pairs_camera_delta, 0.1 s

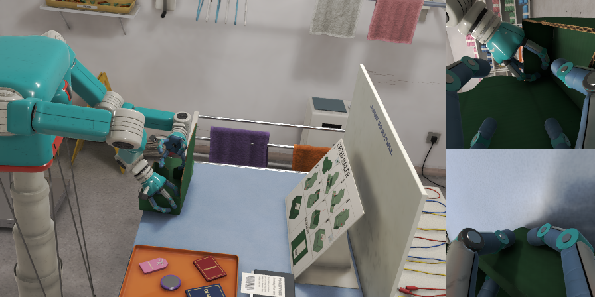R -168 185 1791, 60 74 29, -43 1 90, 20, tips 0 -16 122, 18 0 122, 0 18 120, -19 0 122. L -183 37 1909, -13 62 -77, -72 48 51, 79, tips 0 47 123, 46 0 123, 0 -45 123, -46 0 123. Base. Camera 1087, 9 -87 -49

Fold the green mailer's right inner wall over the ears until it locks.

R: position x=+0 y=+13 z=+5 rotation rx=-1.0 ry=+2.1 rz=-2.9 grip=-3 thumb thumb_x=+0 thumb_y=-2 thumb_z=+0 index index_x=+1 index_y=+0 index_z=+0 middle middle_x=+0 middle_y=-3 middle_z=+0 ring ring_x=+0 ring_y=+0 ring_z=+0 | L: position x=-1 y=+9 z=+7 rotation rx=-0.2 ry=-0.7 rz=+1.0 grip=+7 thumb thumb_x=+0 thumb_y=+7 thumb_z=-1 index index_x=+0 index_y=+0 index_z=+1 middle middle_x=+0 middle_y=+0 middle_z=+1 ring ring_x=-9 ring_y=+0 ring_z=-1 | base forward=+0 left=+0 turn_left=+0.0
